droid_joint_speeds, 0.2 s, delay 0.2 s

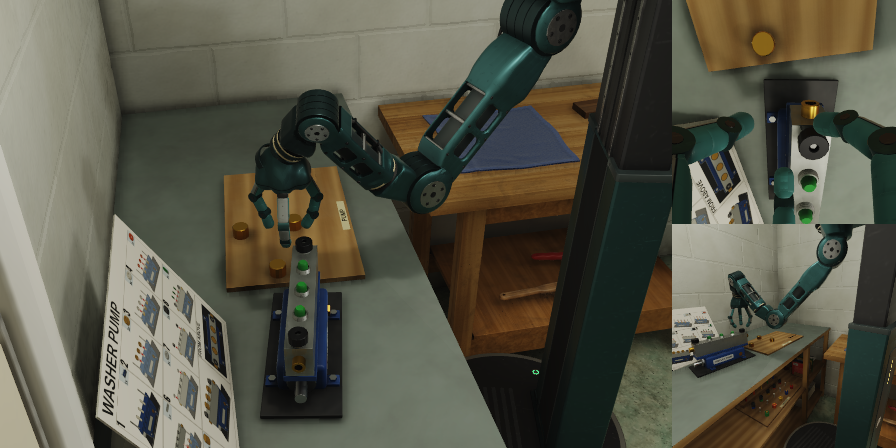R joints -31 35 105 -35 -111 -144, 503 188 176, 0 1 -100, -90 44 0, 57, tips 0 -37 153, 32 18 153, -32 18 153. Torso joints 652. Base. Camera 333 1253 934, 6 -82 -57, -100 -7 -2

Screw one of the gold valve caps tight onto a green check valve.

[0.22, -0.05, -0.25, -0.18, 0.05, 0.49, 0.61, 0.000, 0.000, 0.000, 0.000, 0.000, 0.000, 0.000, 0.000, 0.000, 0.000, 0.000, 0.000, 0.00]
